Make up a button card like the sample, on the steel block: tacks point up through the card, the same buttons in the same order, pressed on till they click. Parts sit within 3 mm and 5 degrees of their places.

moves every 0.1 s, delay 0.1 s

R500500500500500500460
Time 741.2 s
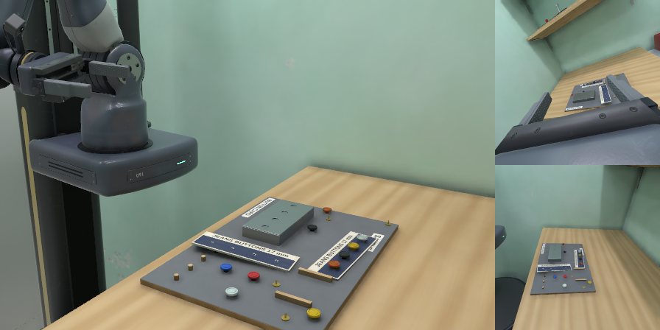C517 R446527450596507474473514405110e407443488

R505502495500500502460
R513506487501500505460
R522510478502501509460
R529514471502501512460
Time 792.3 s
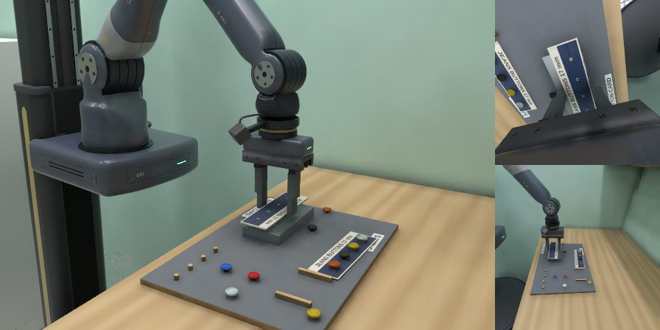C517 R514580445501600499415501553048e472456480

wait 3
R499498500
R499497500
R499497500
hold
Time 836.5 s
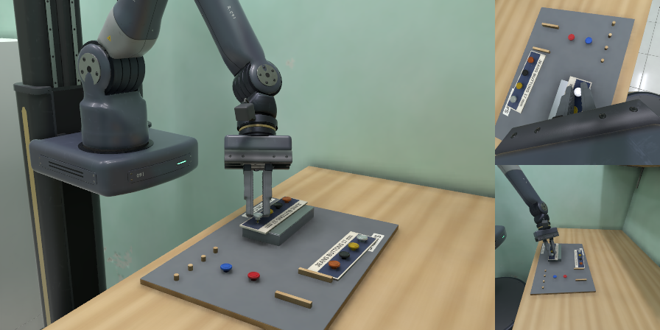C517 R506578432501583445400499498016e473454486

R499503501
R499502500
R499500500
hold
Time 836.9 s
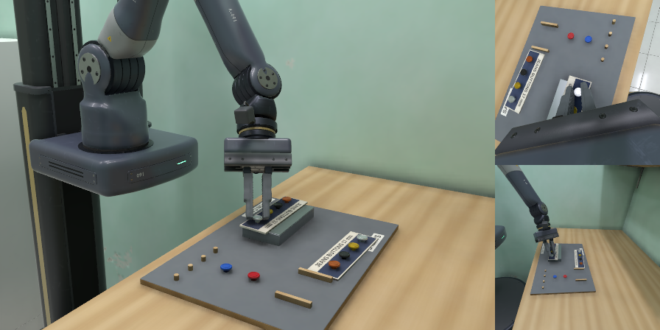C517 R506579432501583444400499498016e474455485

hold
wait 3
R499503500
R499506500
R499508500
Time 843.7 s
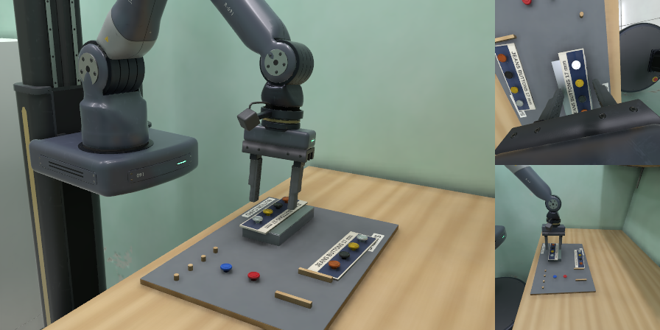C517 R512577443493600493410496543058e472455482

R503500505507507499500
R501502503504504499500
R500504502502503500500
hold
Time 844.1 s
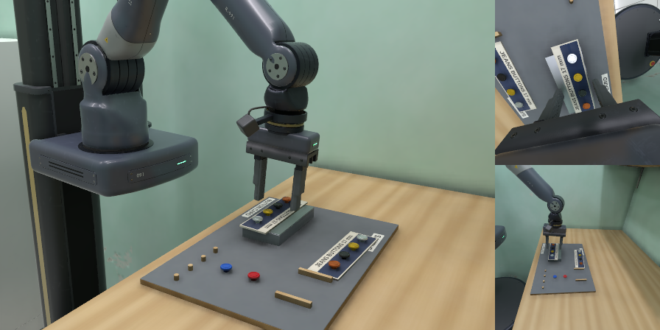C517 R514577445494600503414493551058e473457479

hold
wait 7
R499504500500500499500
R498508500500501498500
R498509500
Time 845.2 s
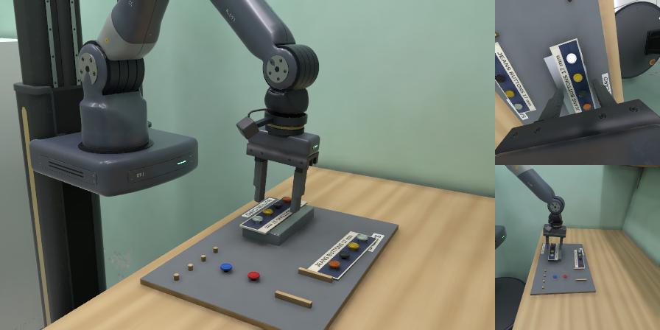C517 R514579445494600503415493552058e474458479

R499507500
R500504500
hold
R499500500500500500486
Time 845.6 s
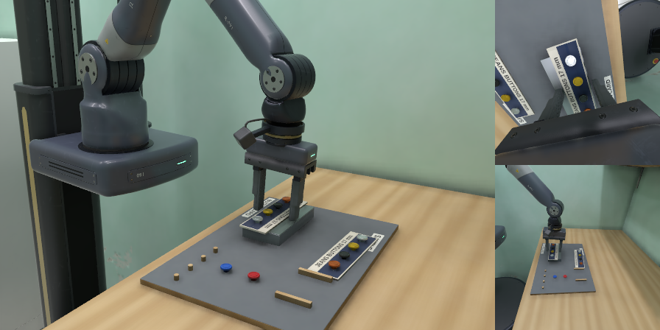C517 R514582445495600503415494553058e475459477

hold
hold
hold
hold
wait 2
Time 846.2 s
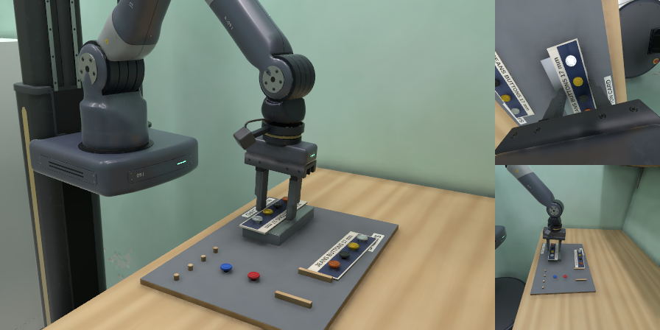C517 R514582444495600503415494552047e475459477

hold
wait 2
R501500499498499497500
R503500498497498495500
R504500498498499496500
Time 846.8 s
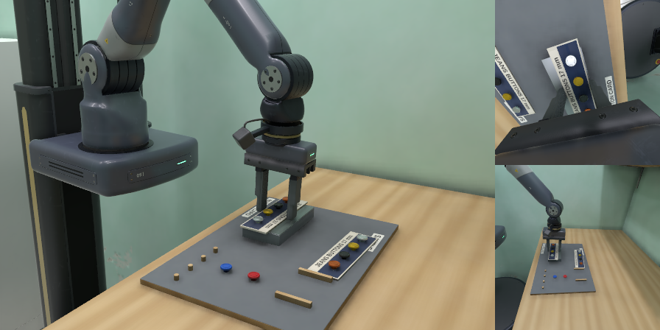C517 R514582444498600501414497552047e474458478

R505501498
R505501498
R504501499
R503502499
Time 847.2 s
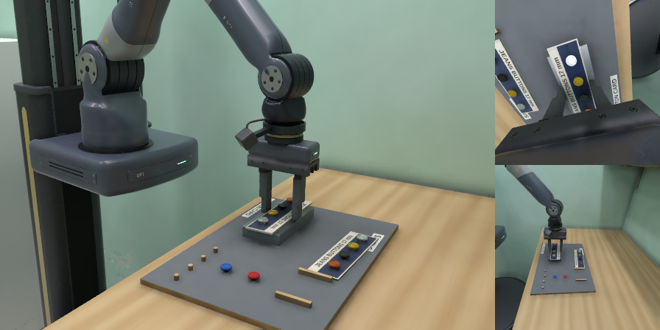C517 R516582443500600500414500551047e474458478

hold
hold
R499503500
hold
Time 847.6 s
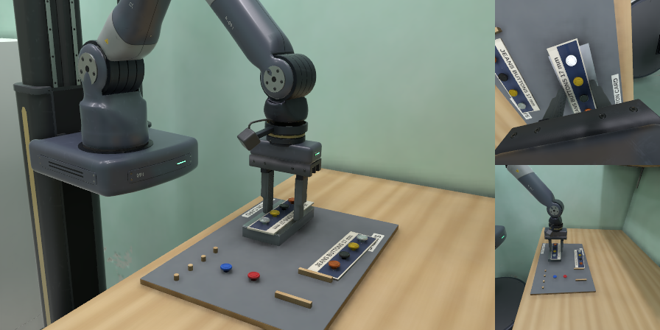C517 R517582443500600500414500551047e475459478

hold
hold
R500502501
R501502502
hold
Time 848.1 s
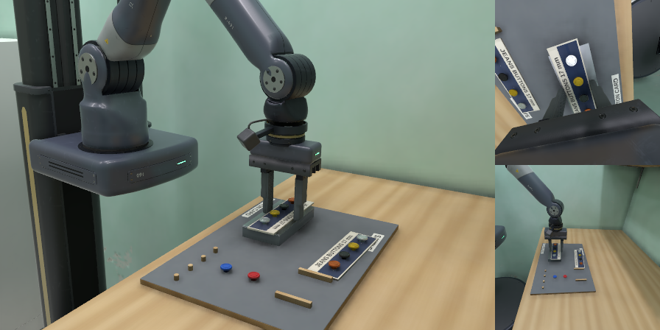C517 R517582443500600500414500551047e475459478

hold
R499502500
R498502499
R498502498
R497502497
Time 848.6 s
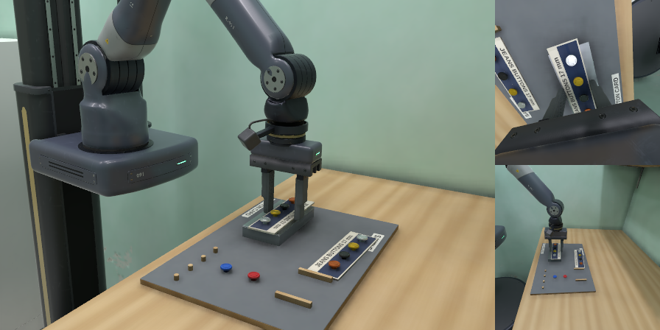C517 R517582443500600500414500551047e475459478

hold
hold
R500502501
R500502502
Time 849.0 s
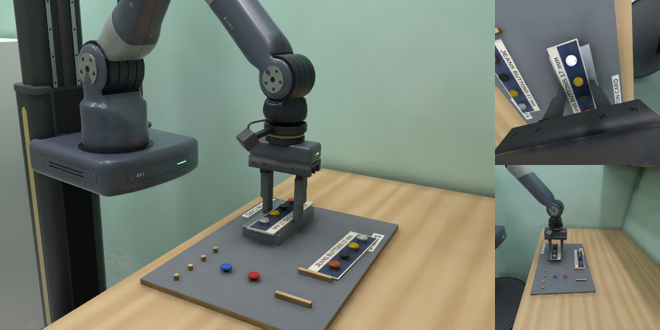C517 R517582443500600500414500551047e475459477

hold
hold
hold
R498502501
R498502502
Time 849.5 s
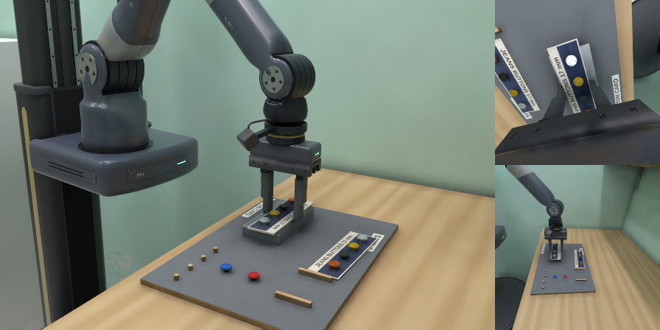C517 R517582443500600500414500551047e475459478

R497502502
R498502501
R499502500
R501502499
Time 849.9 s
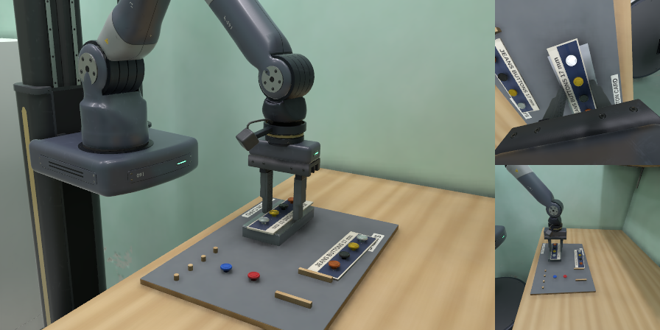C517 R516582443500600500414500551047e475459478

R502502499
R502502499
R501502499
hold
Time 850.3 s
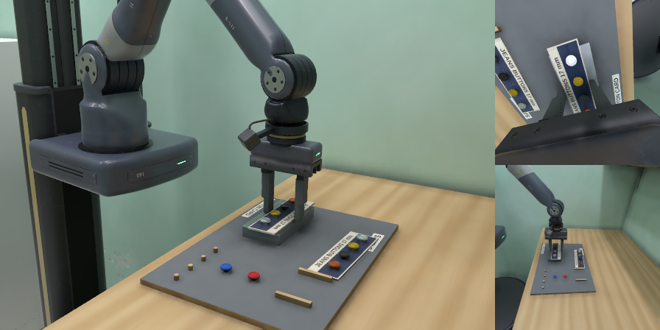C517 R517582443500600500414500551047e475459477

R499501500
R498501501
R497501501
hold
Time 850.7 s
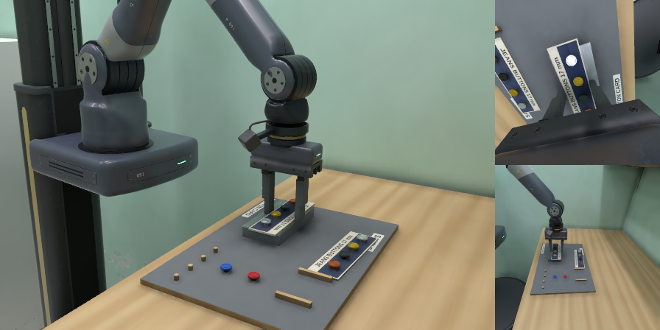C517 R517582443500600500414500551047e475459477

hold
hold
R498500501500500500511
hold
R498500501
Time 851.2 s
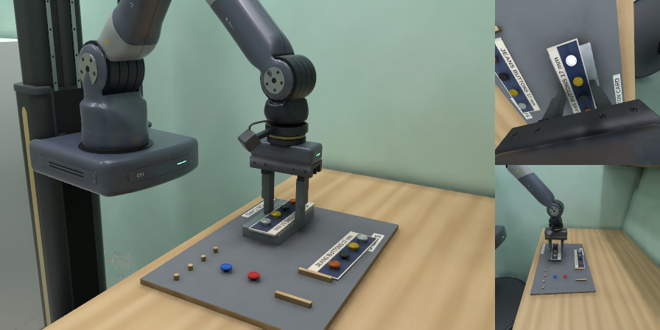C517 R517582443500600500414500551053e475459477

hold
R498498500
R499488500
R499476501499499500500
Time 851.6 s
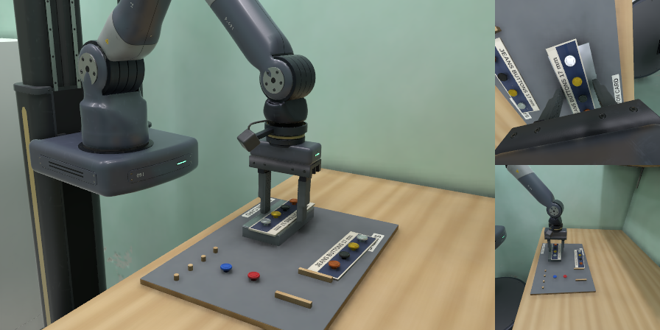C517 R517582443500600500414500551058e475459478

R500472503495494501500
R499475504491490502500
R499479505488488503500
R499482506487487503500
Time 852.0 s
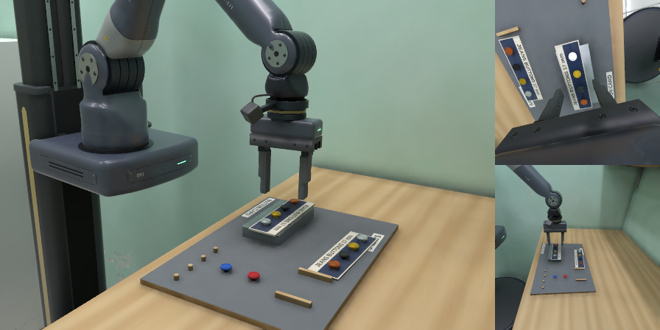C517 R517572444499600493410502544058e470453484

R499483506487487503500
R499483506488487503500
R499483506488487503500
R499483506487487503500
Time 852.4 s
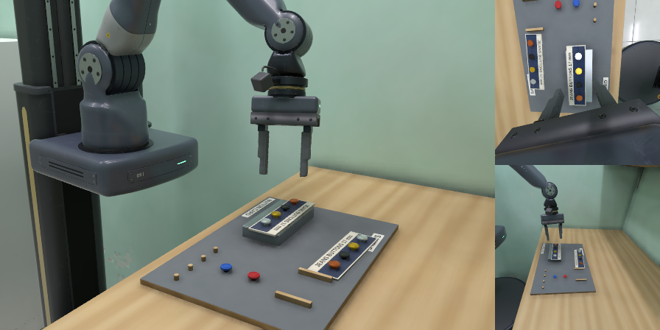C517 R517564447497596474403504525058e467448493

R500485506488489503500
R500487505490490503500
R499489503492492502500
R499491503494494501500
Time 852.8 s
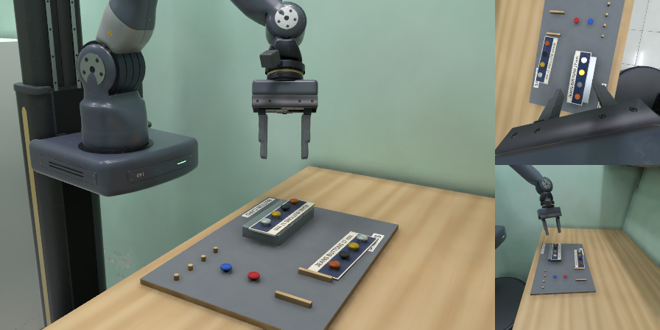C517 R517557449499590457400502507058e463445500

R500494502496495501500
R500496501497497501500
R499498500
hold
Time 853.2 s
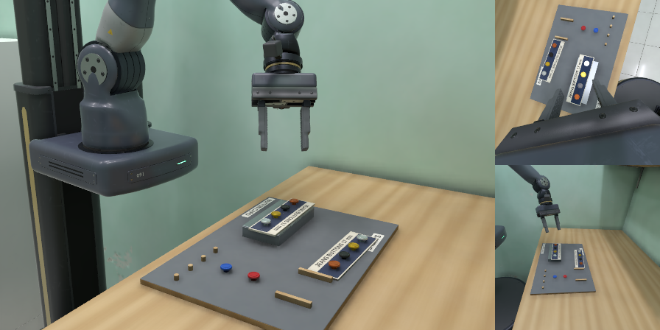C517 R517554450501587450400500499058e462444502

hold
hold
hold
hold
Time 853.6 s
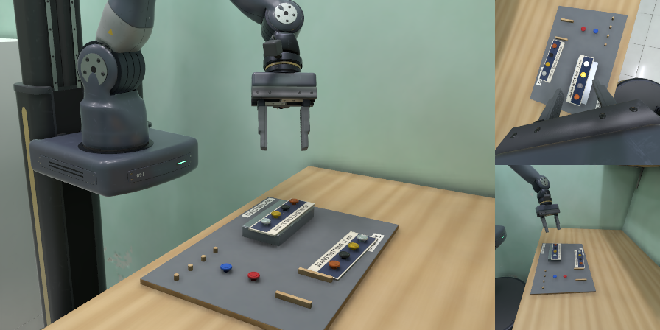C517 R517554450501586450400500499058e462444502

hold
hold
hold
hold
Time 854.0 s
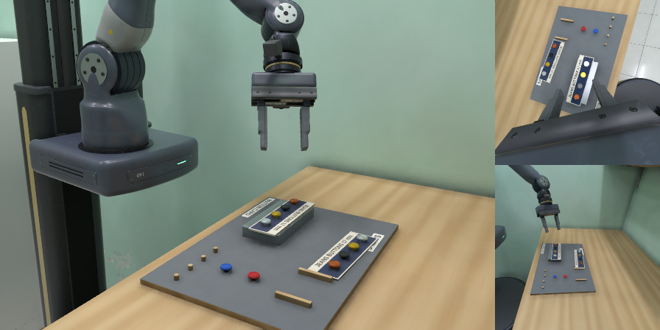C517 R517554450501587450400500499058e462444502

done
